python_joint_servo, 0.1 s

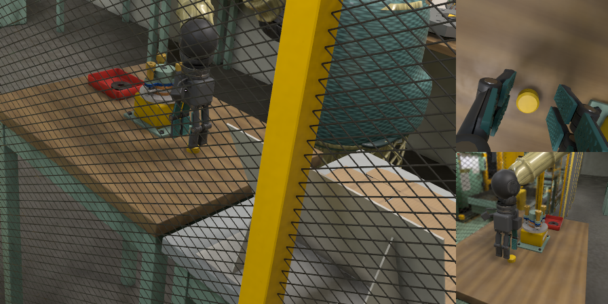R joints 134 13 42 96 -44 -60 56, 746 9 50, 1 0 -100, -8 -100 0, 50. Torso joints 433. Camera 1785 897 726, -71 -53 -46, -64 76 12
arm.servo_j([2.341, 0.219, 0.738, 1.679, -0.762, -1.042, 0.983])
arm.gripper.move(0.050)
torso.move(0.433)

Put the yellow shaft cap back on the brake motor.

arm.servo_j([2.335, 0.215, 0.733, 1.680, -0.764, -1.032, 0.985])
